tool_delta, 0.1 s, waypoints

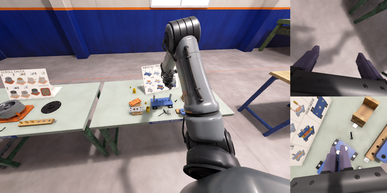R 223 525 687, 31 87 39, 78 0 -62, 11. L -356 762 -76, -15 94 30, 61 -16 78, 94. Base. Head -73 43. Camera 1605, 0 68 73, 100 0 0

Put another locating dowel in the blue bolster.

R438484591501500500489 L499500501 B500500500 E501500
